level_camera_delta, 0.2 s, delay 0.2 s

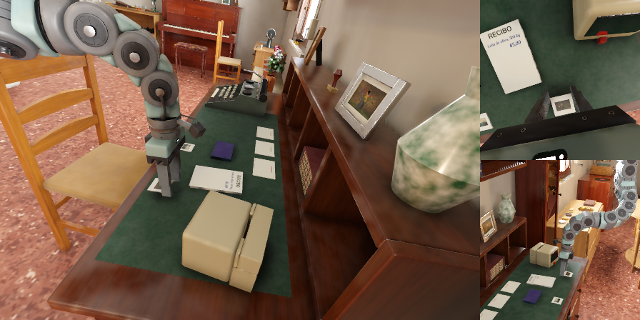R -115 398 451, 7 100 -1, -13 0 -99, 49. Camera 435, 9 55 83, 99 -15 0

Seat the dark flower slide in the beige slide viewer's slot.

R528442466493508460497
